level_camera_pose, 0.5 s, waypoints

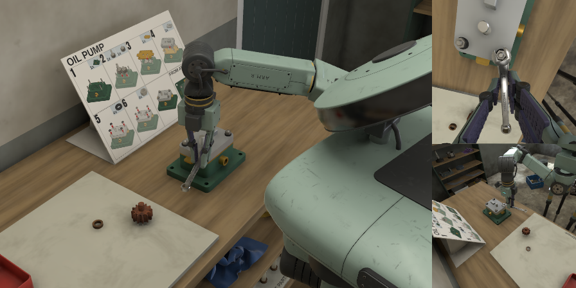R -31 738 1004, 1 100 0, 94 -1 -33, 15. Base. Camera 848, 1 57 82, 100 -1 0
R492684501501600500594499467015 B500500500

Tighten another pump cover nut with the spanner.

R490684502500600500584500446000
